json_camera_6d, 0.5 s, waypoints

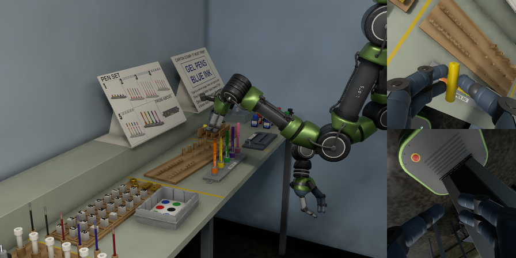R 471 313 1699, 48 87 10, 77 -47 44, 17, tips 0 -18 145, 12 16 147, -12 16 147. L 60 -10 1616, -35 73 59, 1 -62 78, 11, tips 0 15 145, 12 -12 147, -12 -12 147. Base. Camera 1545, 0 -95 -30
{"right": {"position": [0.471, 0.313, 1.699], "rotation": [-0.428, 0.131, 0.894, 0.766, -0.472, 0.435], "gripper": 0.017, "thumb": [0.000, -0.018, 0.145], "index": [0.012, 0.016, 0.147], "middle": [-0.012, 0.016, 0.147]}, "left": {"position": [0.060, -0.010, 1.616], "rotation": [-0.935, -0.283, -0.212, 0.012, -0.624, 0.781], "gripper": 0.011, "thumb": [0.000, 0.015, 0.145], "index": [0.012, -0.012, 0.147], "middle": [-0.012, -0.012, 0.147]}, "base": [0.000, 0.000, 0.000]}

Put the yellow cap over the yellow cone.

{"right": {"position": [0.472, 0.313, 1.698], "rotation": [-0.428, 0.130, 0.894, 0.767, -0.472, 0.436], "gripper": 0.017, "thumb": [0.000, -0.018, 0.145], "index": [0.012, 0.016, 0.147], "middle": [-0.012, 0.016, 0.146]}, "left": {"position": [0.078, -0.016, 1.644], "rotation": [-0.727, -0.637, -0.257, 0.288, -0.623, 0.728], "gripper": 0.007, "thumb": [0.000, 0.013, 0.145], "index": [0.012, -0.010, 0.146], "middle": [-0.012, -0.011, 0.146]}, "base": [0.000, 0.000, 0.000]}
